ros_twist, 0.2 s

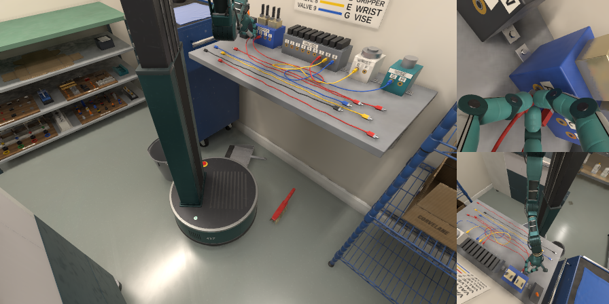R 221 522 936, 56 50 -66, 82 -43 37, 4, tips 0 -10 148, 8 5 152, -11 6 150. Base. Camera 162 -794 1391, -5 69 -72, 100 4 -3

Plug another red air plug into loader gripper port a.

twist: {linear: {x: 0.042, y: 0.036, z: 0.003}, angular: {x: 0.00, y: 0.00, z: 0.00}}
gripper: {position: 0.010}
thumb: {thumb_x: 0.000, thumb_y: 0.000, thumb_z: 0.000}
index: {index_x: 0.000, index_y: 0.000, index_z: 0.000}
middle: {middle_x: 0.000, middle_y: 0.000, middle_z: 0.000}
cmd_vel: {linear: {x: 0.000, y: 0.000}, angular: {z: 0.00}}
